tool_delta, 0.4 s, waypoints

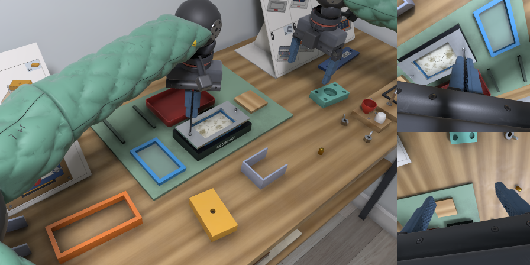R 313 529 785, 0 100 0, 63 0 -78, 100. L 17 543 617, -1 100 -5, -100 -1 2, 4. Base. Camera 667, 4 70 71, 100 -6 0

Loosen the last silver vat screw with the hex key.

R500499500 L501499499495499603496 B500500501
